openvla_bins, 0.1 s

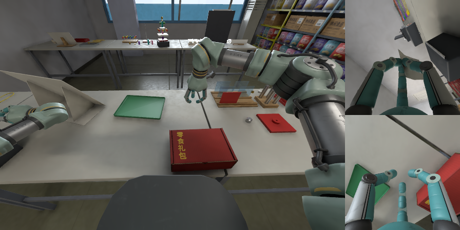R 111 -83 603, -1 58 81, 3 81 -58, 29, tips 0 -23 146, 20 12 147, -20 11 146. L -733 9 489, -100 6 2, 6 73 68, 0, tips 0 7 145, 5 -4 144, -4 -3 145. Base. Head 0 42. Camera 509, 0 -73 -69

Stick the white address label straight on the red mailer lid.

129 128 126 128 128 128 53 128 128 128 128 128 128 128 128 128 129 128 126 128 128 128 71 128 128 128 128 128 128 128 128 128 108 123 124 128 128
